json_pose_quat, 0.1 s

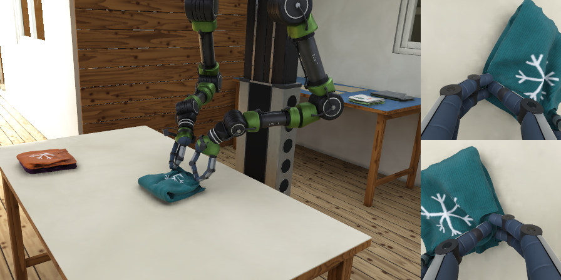R 332 -65 59, 36 0 -93, -39 -91 -15, 0, tips 0 -6 144, 12 6 147, -12 11 144. L 332 74 58, 36 0 -93, 40 -90 16, 0, tips 0 5 145, 12 -6 147, -12 -8 145. Base. Camera 1194 1069 609, -65 -70 -30, -74 67 3
{"right": {"position": [0.332, -0.065, 0.059], "rotation": [0.039, -0.960, 0.211, -0.180], "gripper": 0.000, "thumb": [0.000, -0.006, 0.144], "index": [0.012, 0.006, 0.147], "middle": [-0.012, 0.011, 0.144]}, "left": {"position": [0.332, 0.074, 0.058], "rotation": [0.042, 0.958, 0.218, 0.180], "gripper": 0.000, "thumb": [0.000, 0.005, 0.145], "index": [0.012, -0.006, 0.147], "middle": [-0.012, -0.008, 0.145]}, "base": [0.000, 0.000, 0.000]}

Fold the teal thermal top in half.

{"right": {"position": [0.323, -0.065, 0.049], "rotation": [0.038, -0.962, 0.196, -0.185], "thumb": [0.000, 0.014, 0.132], "index": [0.012, -0.013, 0.136], "middle": [-0.012, 0.000, 0.140]}, "left": {"position": [0.324, 0.074, 0.049], "rotation": [0.040, 0.961, 0.203, 0.185], "thumb": [0.000, -0.020, 0.131], "index": [0.012, 0.015, 0.136], "middle": [-0.012, 0.009, 0.138]}}
